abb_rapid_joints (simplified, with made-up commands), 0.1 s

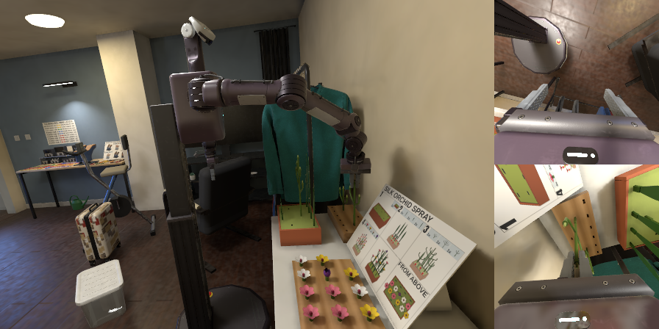R joints 87 24 -124 52 -42 26 68, 654 -195 240, 14 27 -95, -89 46 0, 9. L joints 51 120 -135 137 -10 -28 74, 47 365 210, 0 0 -100, 0 100 0, 110. Torso joints 926. Base. Camera 101 -1103 614, 11 97 -24, 99 -14 -10
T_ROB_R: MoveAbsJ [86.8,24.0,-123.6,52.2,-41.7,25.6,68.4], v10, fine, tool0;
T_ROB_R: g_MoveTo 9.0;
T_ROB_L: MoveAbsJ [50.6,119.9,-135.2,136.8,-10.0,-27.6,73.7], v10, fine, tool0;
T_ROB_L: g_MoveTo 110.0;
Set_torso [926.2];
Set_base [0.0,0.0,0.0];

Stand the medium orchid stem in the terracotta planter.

T_ROB_R: MoveAbsJ [90.5,26.3,-122.7,56.4,-44.6,25.2,68.5], v200, fine, tool0;
T_ROB_R: g_MoveTo 0.2;
T_ROB_L: MoveAbsJ [50.5,119.9,-135.2,136.8,-9.9,-27.6,73.6], v10, fine, tool0;
Set_base [0.0,0.1,0.0];
